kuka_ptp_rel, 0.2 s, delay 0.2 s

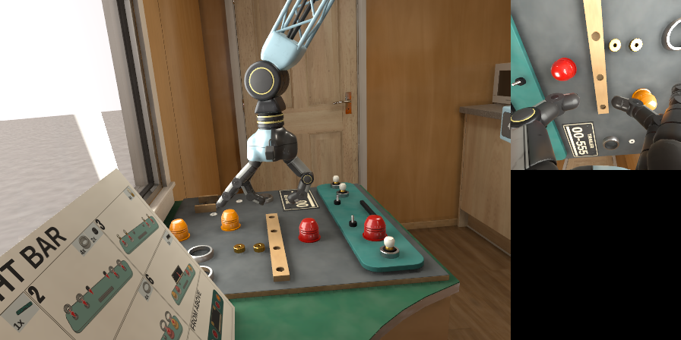R joints -17 40 -14 107 16 35 -11, 700 75 90, 0 0 -100, 100 8 0, 51, tips 0 -38 160, 30 125 157, 0 36 162, -30 122 160. Torso joints 591. Base. Camera 550 847 381, 24 -94 -26, -97 -22 -9

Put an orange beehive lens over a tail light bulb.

PTP_REL {A1 1.25, A2 3.91, A3 -0.65, A4 -7.51, A5 0.82, A6 3.54, A7 2.95}
GRIP(50.9)
